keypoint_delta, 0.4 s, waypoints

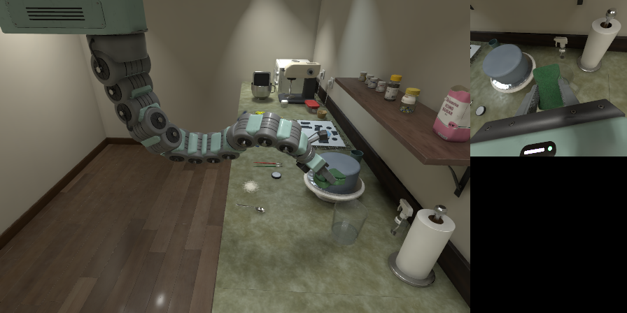R 323 523 768, 65 72 24, 36 -1 -93, 43. Base. Camera 1727, 0 50 87, 100 0 0

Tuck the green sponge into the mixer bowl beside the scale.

R508455562468503524490504546 B500500500
